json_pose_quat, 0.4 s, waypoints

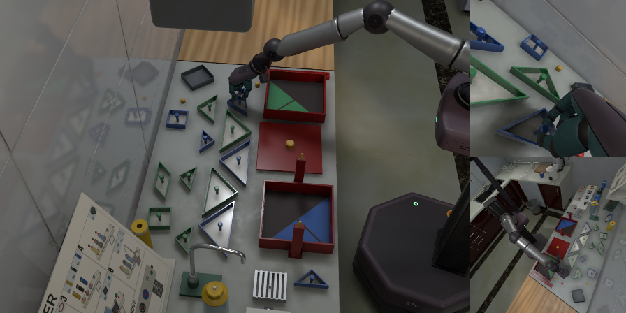R 807 51 38, 0 0 -100, 96 28 0, 2, tips 15 34 124, 16 59 125, 6 44 71, -10 40 63, -21 39 56. Base. Camera 287 1352 1363, 25 -60 -76, -93 -38 0
{"arm": {"position": [0.807, 0.051, 0.038], "rotation": [0.000, -0.598, -0.801, 0.000], "gripper": 0.002, "thumb": [0.015, 0.034, 0.124], "index": [0.016, 0.059, 0.125], "middle": [0.006, 0.044, 0.071], "ring": [-0.010, 0.040, 0.063], "little": [-0.021, 0.039, 0.056]}, "base": [0.000, 0.000, 0.000]}

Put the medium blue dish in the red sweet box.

{"arm": {"position": [0.807, 0.051, 0.046], "gripper": 0.000, "thumb": [0.016, 0.043, 0.122], "index": [0.016, 0.052, 0.123], "middle": [0.006, 0.044, 0.066], "ring": [-0.010, 0.041, 0.058], "little": [-0.021, 0.040, 0.053]}}
